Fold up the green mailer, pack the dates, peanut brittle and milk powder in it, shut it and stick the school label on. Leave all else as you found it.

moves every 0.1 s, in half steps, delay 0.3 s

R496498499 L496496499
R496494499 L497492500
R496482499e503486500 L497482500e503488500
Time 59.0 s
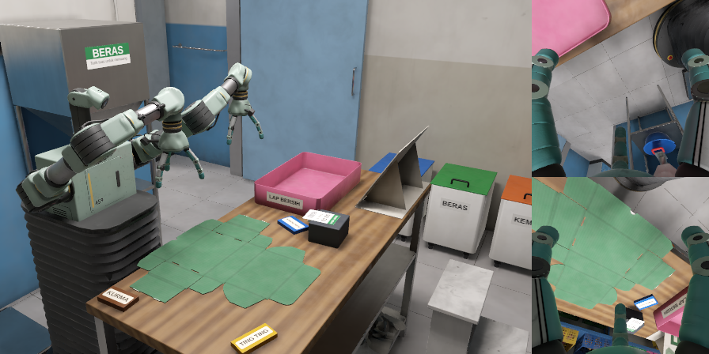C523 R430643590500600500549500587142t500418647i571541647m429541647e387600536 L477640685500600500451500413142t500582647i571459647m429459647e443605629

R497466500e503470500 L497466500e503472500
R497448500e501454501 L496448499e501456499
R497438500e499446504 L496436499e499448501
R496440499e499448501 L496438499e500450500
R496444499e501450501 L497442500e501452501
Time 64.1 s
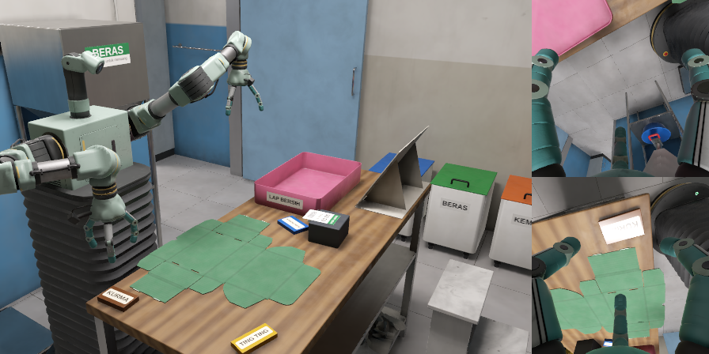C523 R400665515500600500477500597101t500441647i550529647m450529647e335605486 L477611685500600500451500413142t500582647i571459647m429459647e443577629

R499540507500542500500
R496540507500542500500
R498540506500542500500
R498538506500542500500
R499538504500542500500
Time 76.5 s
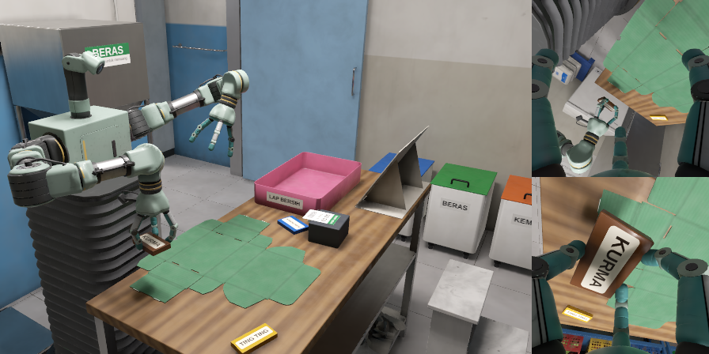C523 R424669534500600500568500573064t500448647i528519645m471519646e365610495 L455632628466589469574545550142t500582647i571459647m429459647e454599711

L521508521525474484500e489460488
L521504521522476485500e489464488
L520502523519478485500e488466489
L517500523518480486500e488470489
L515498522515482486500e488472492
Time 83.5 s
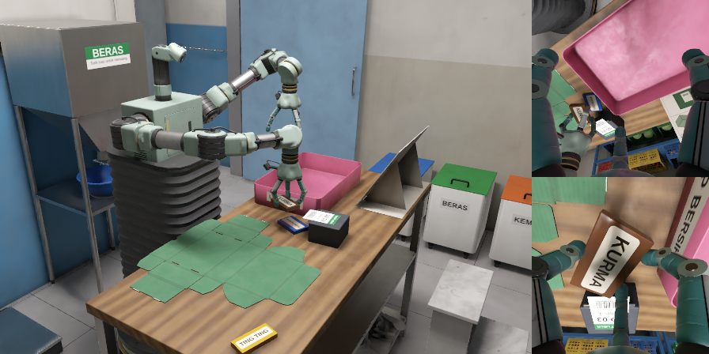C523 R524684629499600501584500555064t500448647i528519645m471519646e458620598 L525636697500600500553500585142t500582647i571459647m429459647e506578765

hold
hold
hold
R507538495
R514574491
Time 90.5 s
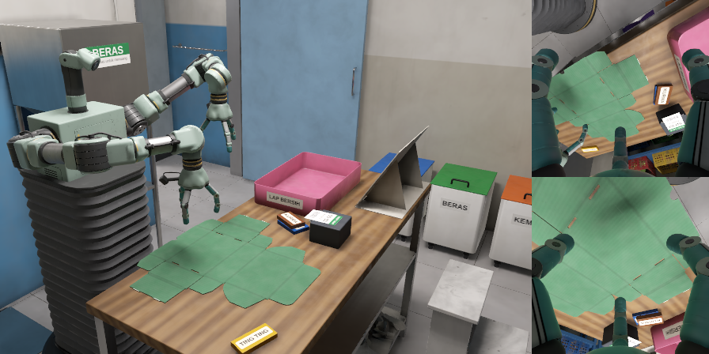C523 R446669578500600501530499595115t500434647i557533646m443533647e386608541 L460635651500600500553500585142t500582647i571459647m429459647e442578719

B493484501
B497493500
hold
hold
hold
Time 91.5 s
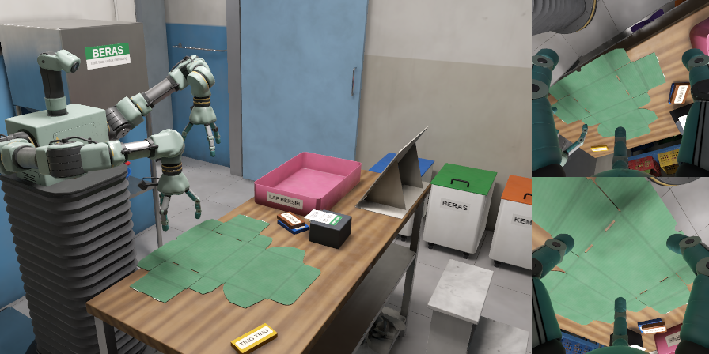C523 R432669567500600500530500596115t500434647i557533646m443533647e371608530 L446636641500600500553500585142t500582647i571459647m429459647e427578709

hold
hold
hold
R513502482495494490500 L521514476497508492500t500496500i496502500m504502500
R532506467491488484500 L548530455492516482500t500488500i489506500m510506500
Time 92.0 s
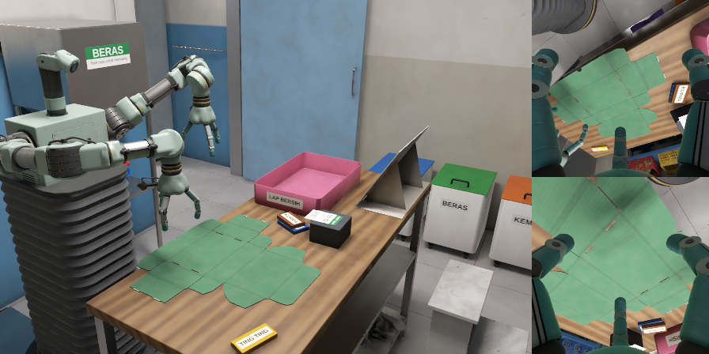C523 R432669567500600500530500596115t500434647i557533646m443533647e371608530 L446636641500600500553500585142t500582647i571459647m429459647e427578709

R546510455487484478500 L570544439489524477500t500488500i490506500m510506500
R548510455486484477500 L573544436489524477500t500491500i491505500m509505500
R546508455487484475500 L571544438487524478500t500495500i497502500m503502500
R544508456487484475500 L569544438487524475500t500500501i498501500m502501500
R543508455487484475500 L567544439487524475500t500494501i485509501m515509501
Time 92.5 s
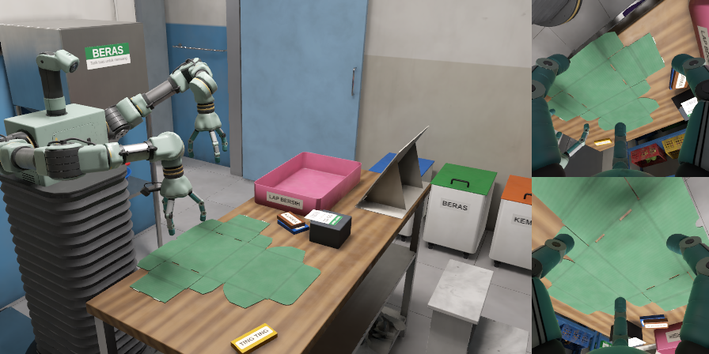C523 R438671561510599495523502597115t500434647i557533646m443533647e371609529 L455641633509599495561498579124t500570647i560465647m439465647e430580705

R541510457484484475500 L567544439487524475500t500499500i499501500m501501500
R541510457484484475500 L567544439487524475500t500493500i491505500m509505500e525536466
R541512457486484474500 L567544439487524475500t500502499i507496499m494496499
R541512457487484475500 L566544441487524475500
R539512457487482475500 L565544442487524475500
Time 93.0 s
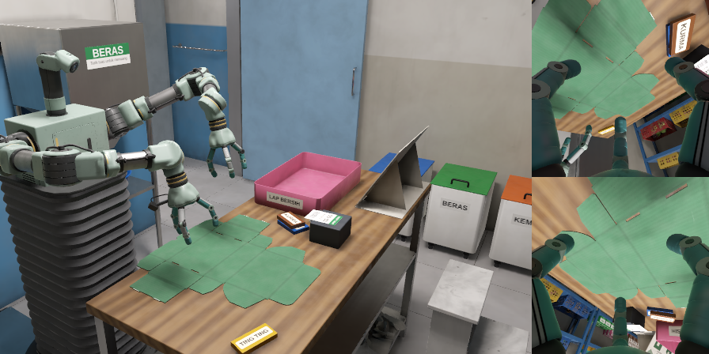C523 R449673551529595487511510599115t500434647i557533646m443533647e369612527 L472652618524596483574493567107t500564648i552470648m448470648e437588697

R539510457487482475500 L563546444484524475500
R537512458487484475500 L563546444484524475500
R536514457487484475500 L562546445487524475500
R537514458486484477500 L562546445487524475500
R536514457484484475500 L562548445487524475500e516560461
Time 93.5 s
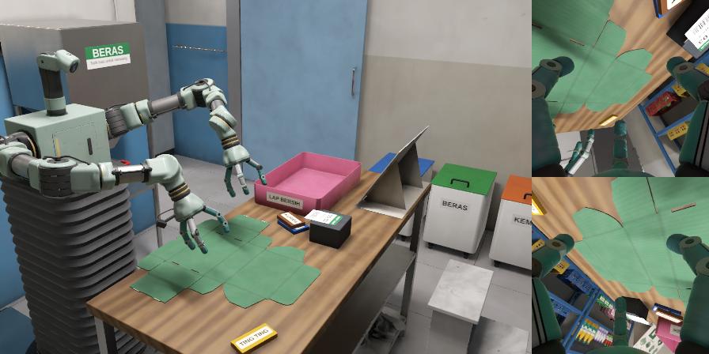C523 R460676541548586483501519598115t500434647i557533646m443533647e367618523 L488663605537588468583484553116t500566647i557467647m443467647e442597690

R536514457486484474500 L564548447487524475500e513564461
R534514456486484474500 L562548448487524475500e512568457
R533516457487484475500 L561548450487524475500e510572453
R530520460487484478500 L557550451487522475500
R526526464489486479500 L551554457487520478500
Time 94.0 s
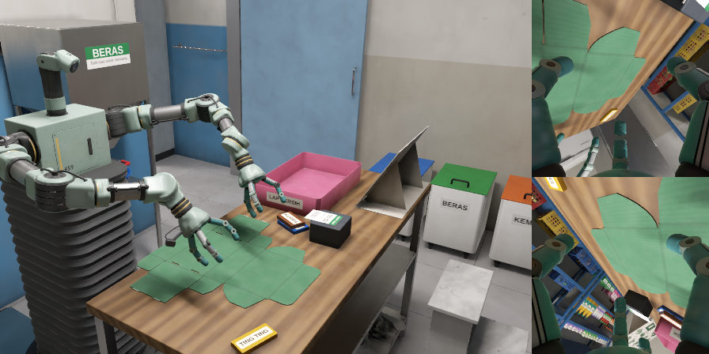C523 R469680532565573482493530595115t500434647i557533646m443533647e364626520 L503674592544577453588473538116t500566647i557467647m443467647e446610682

R517542478492490485500 L529560470492514485500
R508554497 L509562484
R502548515 L488550487
R503530524 L481530486500500500500
R501512520 L482512487501500501500
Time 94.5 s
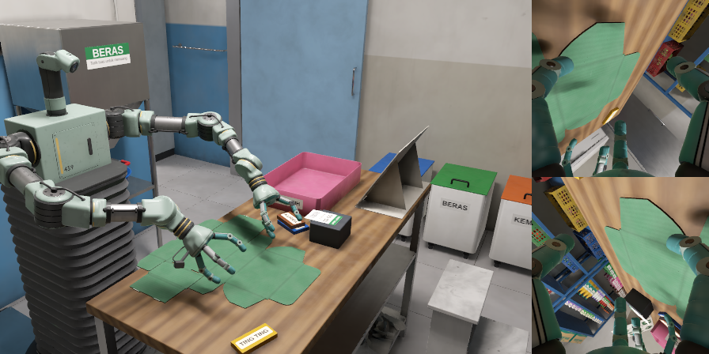C523 R476685524577562483488539591115t500434647i557533646m443533647e362636519 L514685583546566441589463528116t500566647i557467647m443467647e447626673

hold
hold
hold
hold
Ri501501500
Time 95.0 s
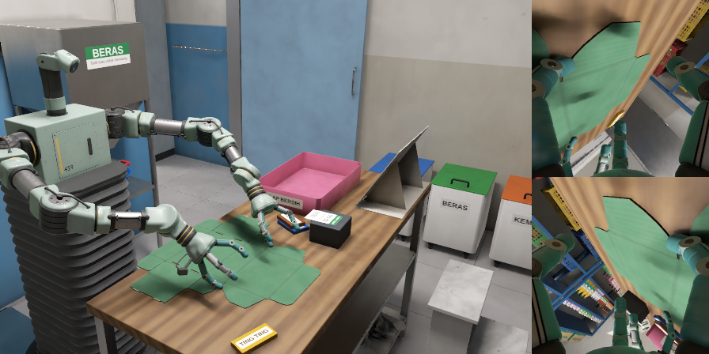C523 R478692527578561484488540591115t500434647i556533647m443533647e364642522 L512693580546566441589463527115t500566647i557468647m443467647e447630670

R489498498500500503500 L490498496
R474498493502500510500i502501500 L481498486501498501500i501498500
R457500488504500517500 L469498475503498503500
R443504486505500521500 L458498463503500503500i502497499
R433506485506494524500i502501500e478466470 L452500457504500501500
R427506489506486527500e474466469 L451500453504500501500i502497499e498494458
R426508496503480530500 L455500449e493494454
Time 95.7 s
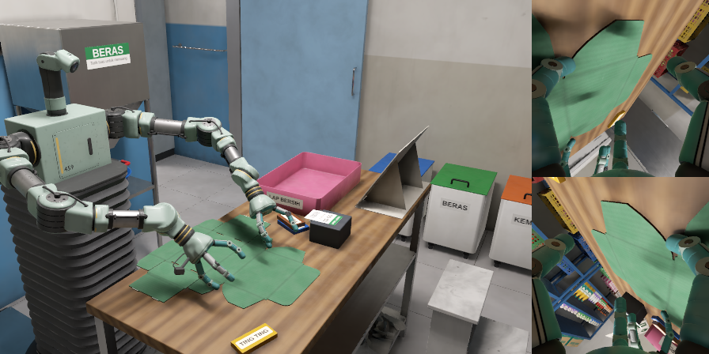C523 R474693526575565484486538591115t500434647i556533647m443533647e362640520 L510693578545567442589463527115t500566647i556468647m443467647e447630669

R424510507503474532500i504502499 L464498444497500500500i502496500
R425510519503472532500 L470496441494500498500i502496500
R424512526503472532500 L472496441493500496500
R423510533502472528500i505504499 L470498438494500495500
R420510539498470523500 L467498438494500495500
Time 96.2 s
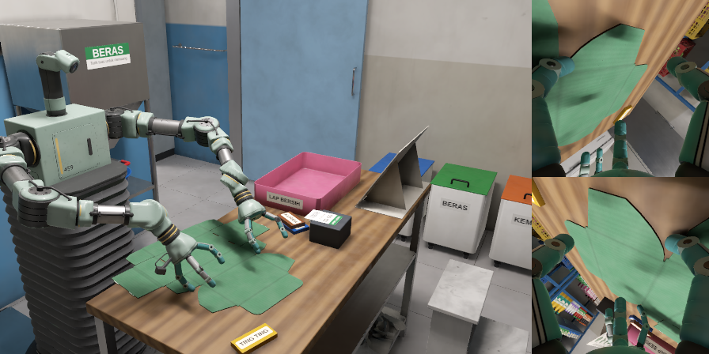C523 R459695525561579493469531590114t500434647i555532647m443533647e356633512 L501693567545569443589463526116t500566647i557468646m443467647e446628661

R421506547499470516500 L465498434491500495500
R423506557499472510500 L464498433490500494500
R426504568499474507500i505504499 L463498430490500494500e480524445
R431504575499474504500i504505499 L461498430491498492500e477522442
R437502580499474504500i504505499 L455498433e475520441
